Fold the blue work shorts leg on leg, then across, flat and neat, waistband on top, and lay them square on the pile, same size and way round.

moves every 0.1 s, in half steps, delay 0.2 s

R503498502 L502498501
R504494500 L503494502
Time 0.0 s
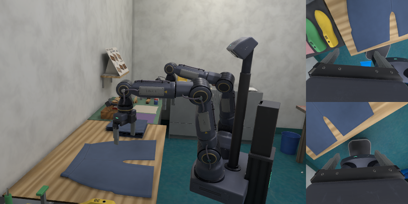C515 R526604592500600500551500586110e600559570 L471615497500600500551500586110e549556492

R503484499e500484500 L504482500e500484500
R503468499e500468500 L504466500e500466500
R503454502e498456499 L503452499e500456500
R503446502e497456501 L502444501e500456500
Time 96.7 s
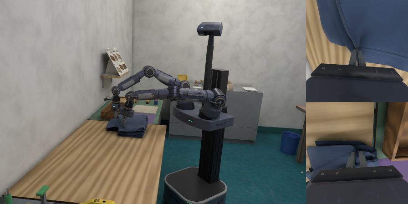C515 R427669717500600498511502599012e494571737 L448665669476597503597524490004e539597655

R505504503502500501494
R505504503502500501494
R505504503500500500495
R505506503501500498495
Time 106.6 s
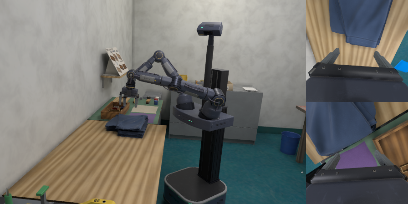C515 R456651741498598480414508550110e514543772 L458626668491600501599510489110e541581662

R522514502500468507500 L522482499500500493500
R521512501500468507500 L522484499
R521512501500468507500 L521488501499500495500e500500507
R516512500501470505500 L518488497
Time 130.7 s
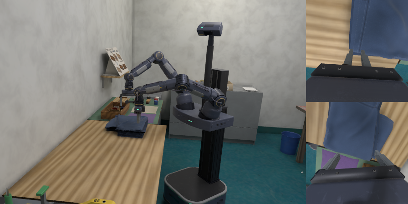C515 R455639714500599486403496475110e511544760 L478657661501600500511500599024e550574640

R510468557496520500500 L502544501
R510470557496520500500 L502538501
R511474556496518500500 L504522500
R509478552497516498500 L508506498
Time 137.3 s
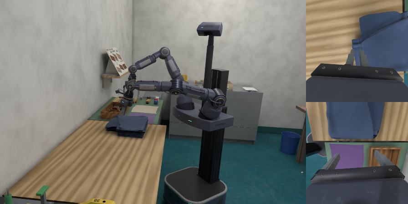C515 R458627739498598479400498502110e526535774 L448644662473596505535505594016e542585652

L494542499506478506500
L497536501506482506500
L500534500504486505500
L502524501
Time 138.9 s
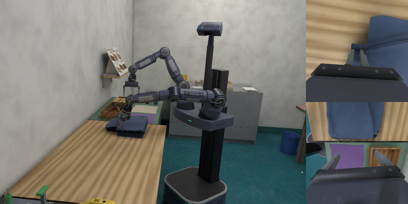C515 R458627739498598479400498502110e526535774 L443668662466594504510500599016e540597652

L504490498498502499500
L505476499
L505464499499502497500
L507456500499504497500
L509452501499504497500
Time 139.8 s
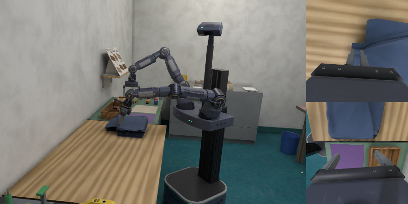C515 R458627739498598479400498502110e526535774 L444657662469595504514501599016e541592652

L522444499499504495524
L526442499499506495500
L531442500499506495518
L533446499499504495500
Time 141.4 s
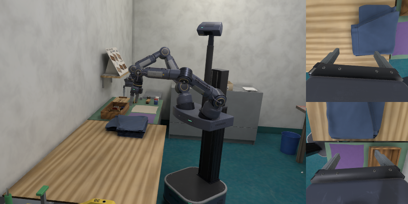C515 R458627739498598479400498502110e526535774 L468619662481598502526503596110e556562642

hold
hold
hold
hold
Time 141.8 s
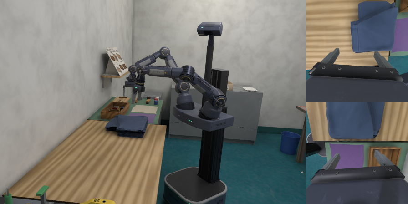C515 R458627739498598479400498502110e526535774 L472617662483598502527503596110e558559641

hold
L503500502
hold
L502498501
hold
L503498499
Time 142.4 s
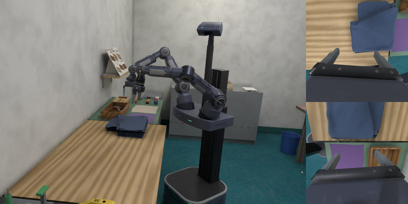C515 R458627739498598479400498502110e526535774 L472617663483598502527503596110e558560641

hold
hold
hold
hold
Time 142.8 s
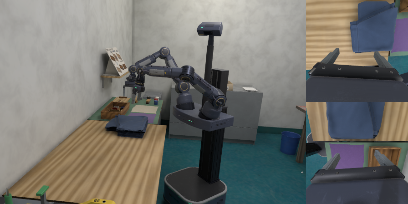C515 R458627739498598479400498502110e526535774 L472617663483598502527503596110e558560641

hold
hold
hold
hold
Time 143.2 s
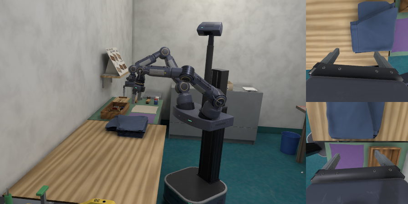C515 R458627739498598479400498502110e526535774 L472617663483598502527503596110e558560641

done
